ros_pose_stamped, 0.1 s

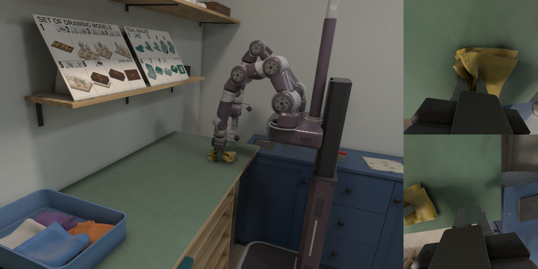R 394 -199 991, 1 0 -100, 1 -100 0, 26. L 386 56 880, 2 -29 -96, 9 -95 29, 20. Base. Camera -80 1469 1463, 37 -88 -29, -92 -40 5
right_pose: {position: {x: 0.3943, y: -0.1994, z: 0.9905}, orientation: {x: -1.000, y: -0.007, z: -0.003, w: 0.001}}
right_gripper: {position: 0.0256}
left_pose: {position: {x: 0.3859, y: 0.0556, z: 0.8797}, orientation: {x: 0.988, y: 0.045, z: 0.004, w: 0.149}}
left_gripper: {position: 0.0203}
base: {forward: 0.0000, left: 0.0000, turn_left: 0.000}

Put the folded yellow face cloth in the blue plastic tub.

right_pose: {position: {x: 0.3945, y: -0.1994, z: 0.9905}, orientation: {x: -1.000, y: -0.007, z: -0.003, w: 0.000}}
left_pose: {position: {x: 0.3860, y: 0.0518, z: 0.8879}, orientation: {x: 0.989, y: 0.045, z: 0.006, w: 0.143}}
left_gripper: {position: 0.0123}
base: {forward: 0.0000, left: 0.0001, turn_left: 0.000}
